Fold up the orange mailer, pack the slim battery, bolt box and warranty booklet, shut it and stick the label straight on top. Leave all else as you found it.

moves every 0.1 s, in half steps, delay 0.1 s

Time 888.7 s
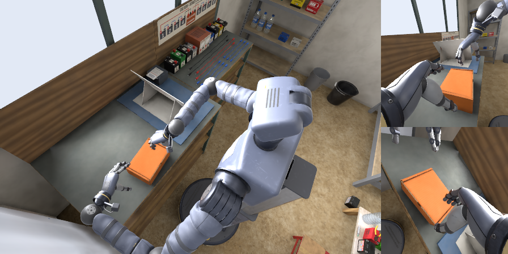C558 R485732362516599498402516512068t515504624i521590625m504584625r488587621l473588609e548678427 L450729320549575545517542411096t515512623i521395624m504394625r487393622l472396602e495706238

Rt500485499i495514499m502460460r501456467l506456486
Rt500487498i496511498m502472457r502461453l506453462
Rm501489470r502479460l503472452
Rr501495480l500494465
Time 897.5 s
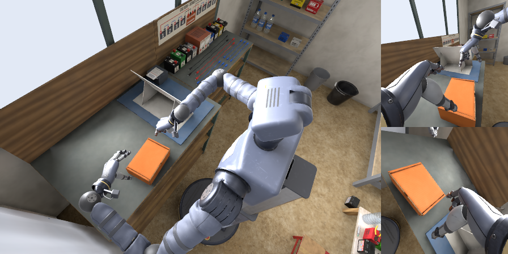C558 R493722382515599498402515512072t515488623i515605624m506543575r490540566l479539560e564670443 L452710332550575544517542411096t515512623i521395624m504394625r487393622l472396602e488702241

R527454582 L509418547
R530454585 L510418551
R531456587 L511418553
R531456587 L513416553
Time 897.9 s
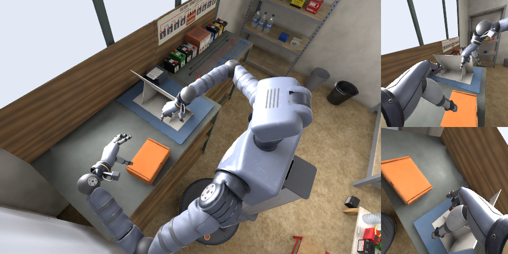C558 R499712400515599498402515511072t515488623i515605624m506543575r490540566l479539560e580663451 L454692343550574544517542411096t515512623i521395624m504394625r487393622l472396602e480698249

R530456585 L510418551
R530454583 L510418549
R528454584 L509418547
R526458578e556474507 L510418549
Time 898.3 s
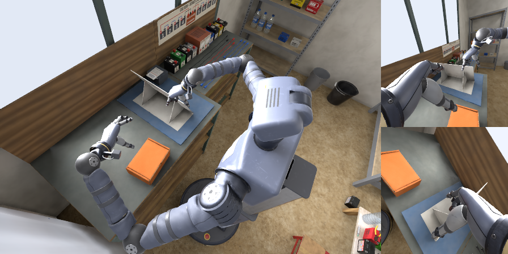C558 R506702419515599498402515511072t515488623i515605624m506543575r490540566l479539560e595657454 L456673355550575544517542411096t515512623i521395624m504394625r487393622l472396602e471692259

R518474549 L510418551
R507492517 L511424547
L506454528
hold
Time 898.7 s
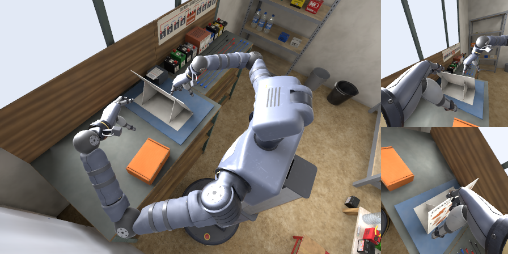C558 R509697428515599498402516511072t515488623i515605624m506543575r490540566l479539560e600655455 L459656365550575544517542411096t515512623i521395624m504394625r487393622l472396602e465684270

L498500499
hold
hold
hold
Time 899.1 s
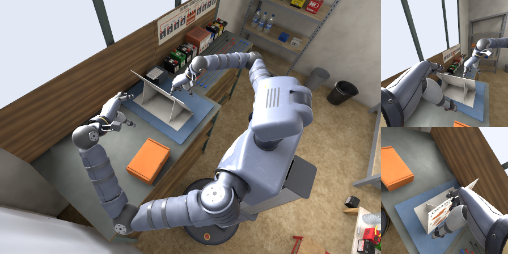C558 R508697427516599498402516512072t515488623i515605624m506543575r490540566l479539560e600655455 L458656365550574545517542411096t515512623i521395624m504394625r487393622l472396602e465684270

hold
L500500500
hold
hold
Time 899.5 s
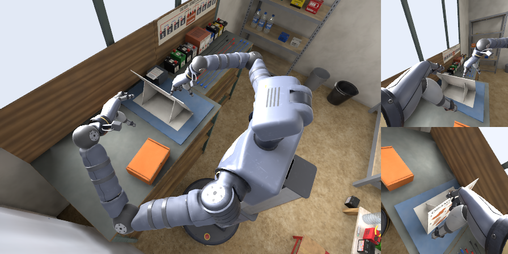C558 R508697427516599498402516512072t515488623i515605624m506543575r490540566l479539560e600655455 L458656365550574545517542411096t515512623i521395624m504394625r487393622l472396602e465684270

hold
hold
hold
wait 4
B493500500
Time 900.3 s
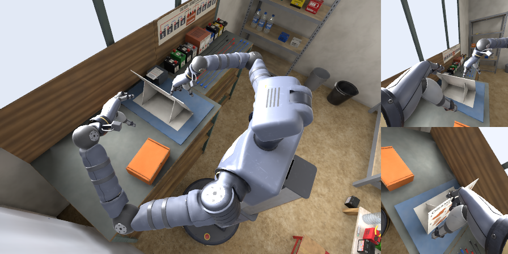C558 R508697427516599498402516512072t515488623i515605624m506543575r490540566l479539560e600655455 L458656365550574545517542411096t515512623i521395624m504394625r487393622l472396602e465684270

B481500500
B467500501
B455500501
L516492489 B446500501
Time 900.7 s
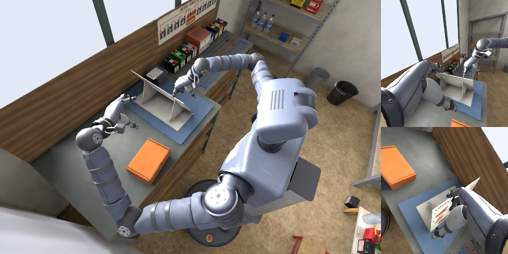C558 R518698421516599498402516511072t515488623i515605624m506543575r490540566l479539560e610655447 L468657359550574544517542411096t515512623i521395624m504394625r487393622l472396602e476684263

B441500501
B441500501
B445500501
B453500501
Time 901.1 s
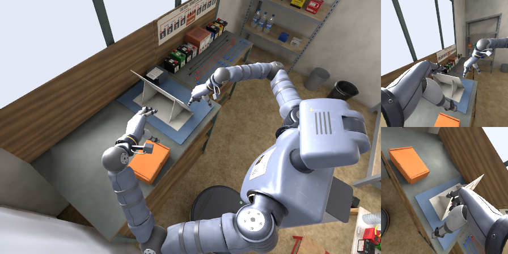C558 R541697405515599499402515511072t515488623i515605624m506543575r490540566l479539560e631655433 L491656343549574545517542411096t515512623i521395624m504394625r487393622l472396602e497684249

B464500501
B476500500
hold
B499500494
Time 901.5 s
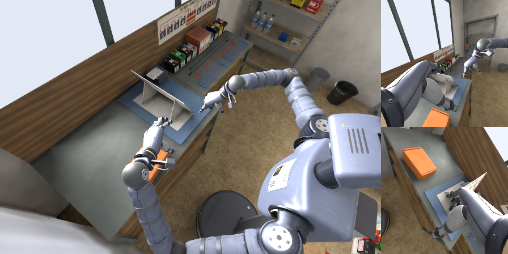C558 R550697399515599499402515511072t515488623i515605624m506543575r490540566l479539560e641655427 L501655337549574545517542411096t515512623i521395624m504394625r487393622l472396602e507684242

B501500485
B500500474
R506498500 L507498502 B500500464
B500500455
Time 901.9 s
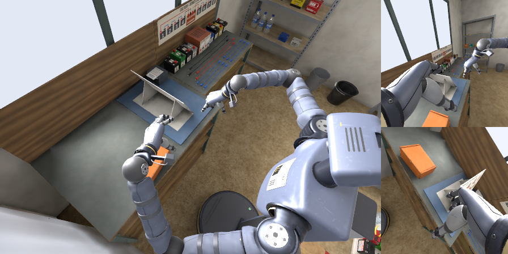C558 R554698404516599498403516516072t515488623i515605624m506543575r490540566l479539560e650655426 L501657344552574542513542410096t515512623i521395624m504394625r487393622l472396602e504684251

R508498500 B500500446
B500500439
L497502505 B500500433
R499500502 B500500429
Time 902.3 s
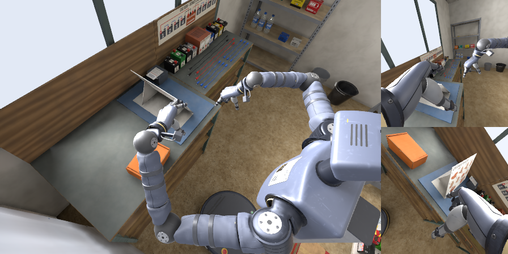C558 R580697415515599495408516535072t515488623i515605624m506543575r490540566l479539560e675655419 L516656368559574531495542409096t515512623i521395624m504394625r487393622l472396602e499684274

B500500425
R506498498500502500500 B500500422
B500500421
B500500421
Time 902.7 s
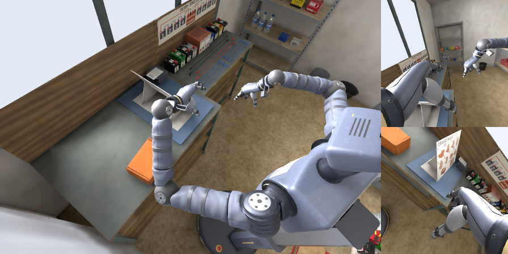C558 R607697422513599491417516554072t515488623i515605624m506543575r490540566l479539560e705655404 L535656389564574518476542412096t515512623i521395624m504394625r487393622l472396602e499684305

B500500423
B500500426
B500500431
B500500437
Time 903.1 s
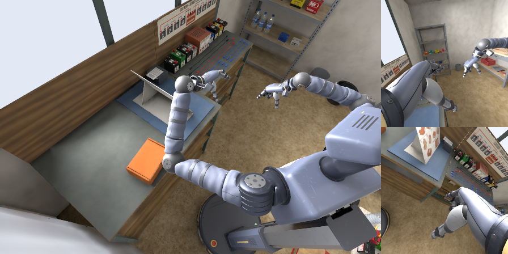C558 R639697424511599489432516572072t515488623i515605624m506543575r490540566l479539560e729655384 L561656408567574503457542420096t515512623i521395624m504394625r487393622l472396602e506684333

B500500444
B500500452
R496500501 B500500460
L496500499 B500500470
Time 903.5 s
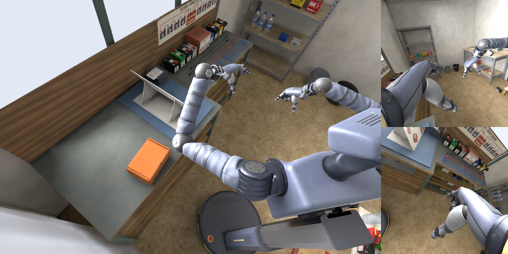C558 R663697419509599487446516583072t515488623i515605624m506543575r490540566l479539560e742655367 L583656418566574491443542429096t515512623i521395624m504394625r487393622l472396602e515684351

B500500480
R498498499500498500500 B500500491
R496498499 L495500497 B503500498
B511500501
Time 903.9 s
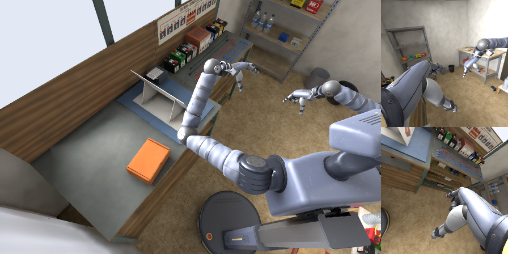C558 R668697418508599487448516584072t515488623i515605624m506543575r490540566l479539560e745655363 L588656419566574489440542432096t515512623i521395624m504394625r487393622l472396602e517684355

B520500501
B529500500
B538500500
B546500500
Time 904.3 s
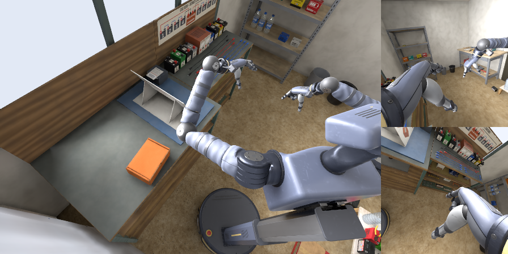C558 R666697427508599487448515584072t515488623i515605624m506543575r490540566l479539560e744655376 L586656428566574489441542431096t515512623i521395624m504394625r487393622l472396602e516684367

B552500500
B557500500
B561500500
B564500500
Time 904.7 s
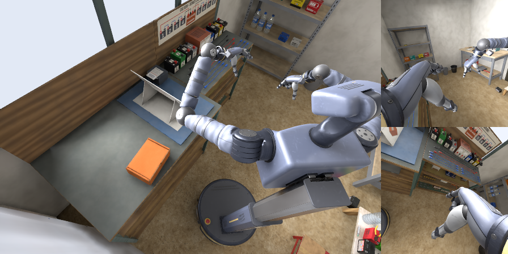C558 R664697455508599487448516584072t515488623i515605624m506543575r490540566l479539560e742655400 L584656456566574489441542431096t515512623i521395624m504394625r487393622l472396602e514684392

B566500500
B567500500
B565500500
B562500500
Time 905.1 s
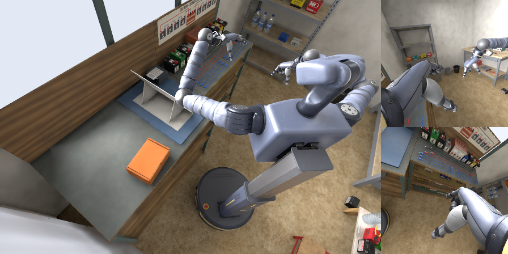C558 R662697484508599486448516584072t515488623i515605624m506543575r490540566l479539560e740655429 L582656485566574489441542431096t515512623i521395624m504394625r487393622l472396602e511684421

B558500500
B553500500
B546500500
B539500500
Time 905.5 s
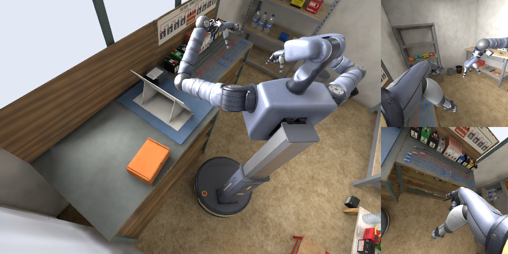C558 R660697506508599486448516584072t515488623i515605624m506543575r490540566l479539560e738655453 L580656507566574488441542431096t515512623i521395624m504394625r487393622l472396602e510684444

B531500500
B522500500
B512500500
B504500501
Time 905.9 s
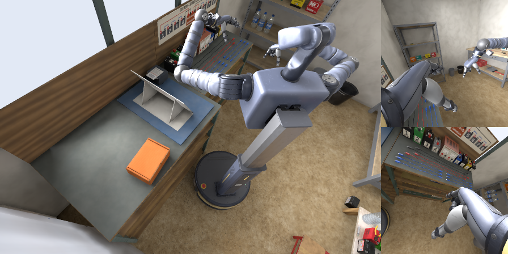C558 R659698518508599486448516584072t515488623i515605624m506543575r490540566l479539560e737655463 L579656519566574488441542431096t515512623i521395624m504394625r487393622l472396602e509684455

B500500505
B499500511
B499500517
B500500523
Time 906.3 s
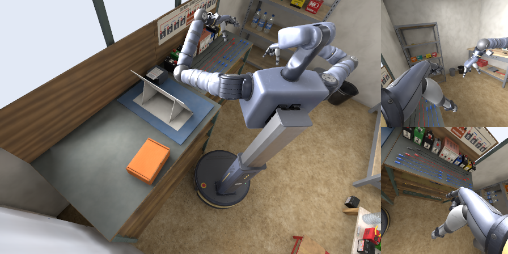C558 R656697518509599487446516583072t515488623i515605624m506543575r490540566l479539560e735655466 L576656517566574491443542430096t515512623i521395624m504394625r487393622l472396602e507684451

R497502503 B500500530
B500500536
L497498497 B500500541
R497498497 B500500545
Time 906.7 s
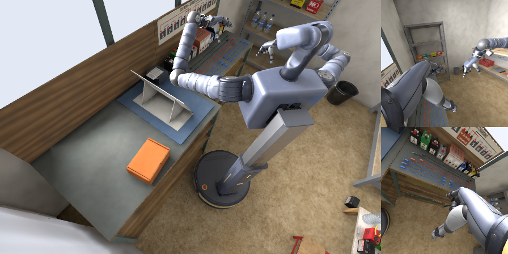C558 R643697522510599488439516577072t515488623i515605624m506543575r490540566l479539560e726655478 L564656513567574496449542425096t515512623i521395624m504394625r487393622l472396602e501684439

B500500550
B500500556
B500500561
B500500564
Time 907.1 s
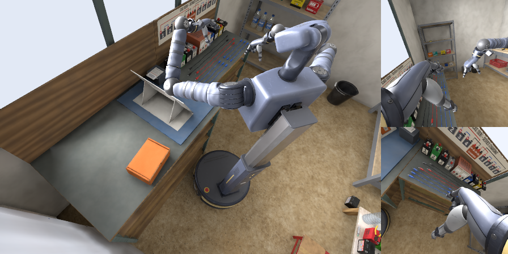C558 R621697524512599489427516567072t515488623i515605624m506543575r490540566l479539560e709655495 L545656503566574507462542418096t515512623i521395624m504394625r487393622l472396602e494684418

B500500568
L499500498 B500500572
L499500498 B500500575
B500500577
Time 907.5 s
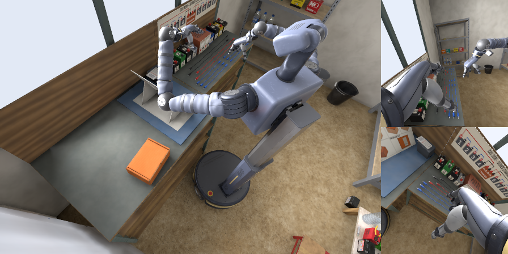C558 R589697520514599492413516547072t515488623i515605624m506543575r490540566l479539560e683655512 L519656481563574523483542411096t515512623i521395624m504394625r487393622l472396602e490684390

L499500498 B500500579
B500500581
R499500498 B500500583
B500500584
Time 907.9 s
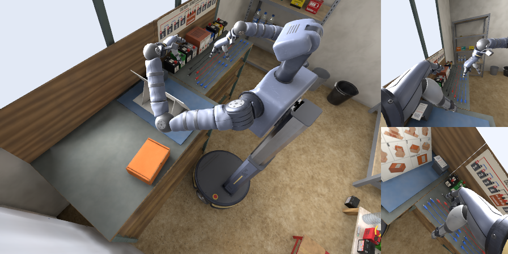C558 R557697509515599496404516524072t515488623i515605624m506543575r490540566l479539560e651655524 L499656454555574538505542409096t515512623i521395624m504394625r487393622l472396602e494684359

B500500585
B500500585
B500500584
B500500583
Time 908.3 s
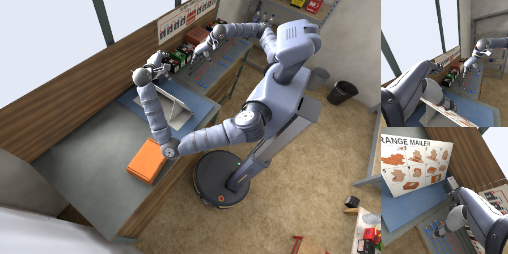C558 R531697491516599500401516502072t515488623i515605624m506543575r490540566l479539560e615655527 L487656425545574549526542413096t515512623i521395624m504394625r487393622l472396602e505684327

B500500581
B500500580
B500500577
B500500575
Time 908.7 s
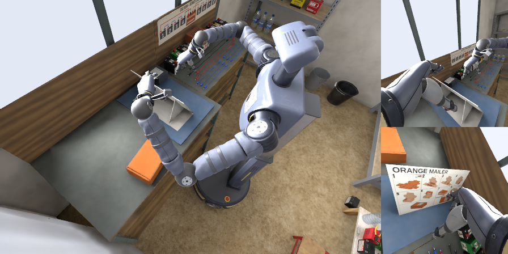C558 R508697467516599504404516478072t515488623i515605624m506543575r490540566l479539560e581655522 L482656391532574559546542422096t515512623i521395624m504394625r487393622l472396602e524684301

B500500571
B500500568
B500500564
R501498502 B500500559
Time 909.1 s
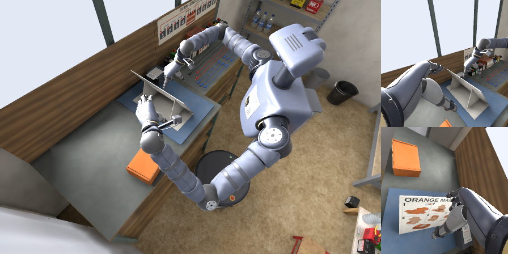C558 R494697441514599507411516458072t515488623i515605624m506543575r490540566l479539560e554655511 L485656362518574564562542434096t515512623i521395624m504394625r487393622l472396602e544684283

B500500554
B500500550
B500500545
R501500502 L501500502 B500500540
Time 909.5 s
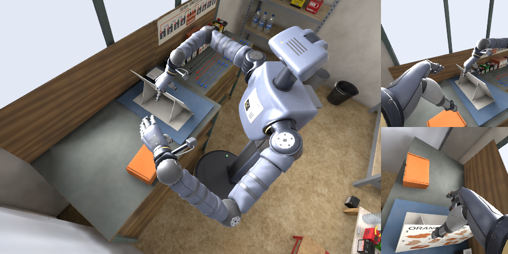C558 R487697420513599509419516444072t515488623i515605624m506543575r490540566l479539560e535655500 L491656340508574566572542445096t515512623i521395624m504394625r487393622l472396602e561684273

B500500534
B500500528
R501500502 L499498504 B500500522
B500500516
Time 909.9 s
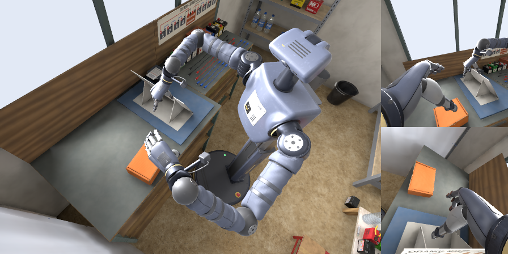C558 R485697406512599510425516435072t515488623i515605624m506543575r490540566l479539560e526655492 L497656327500574567577542453096t515512623i521395624m504394625r487393622l472396602e572684268

R501500504 B500500510
hold
hold
hold
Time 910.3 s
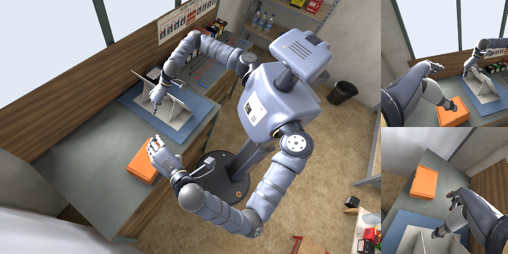C558 R484697404512599511427516434072t515488623i515605624m506543575r490540566l479539560e524655490 L498656325499574567578542454096t515512623i521395624m504394625r487393622l472396602e574684268

B500500500
hold
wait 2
R500508500e500508500 L500508500e500508500
R500524500e500524500 L500524500e500524500
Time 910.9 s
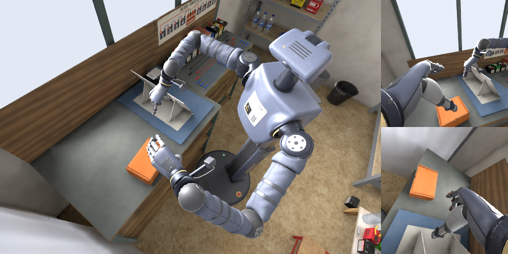C558 R484697404512599511427516434072t515488623i515605624m506543575r490540566l479539560e524656490 L498656325499574567578542454096t515512623i521395624m504394625r487393622l472396602e574684268

R500538500e500538500 L500538500e500538500
R500548500e500544500 L500548500e502546499
R500554500e500548500 L500554500e504550501
R500548500e500546500 L500548500e502546501
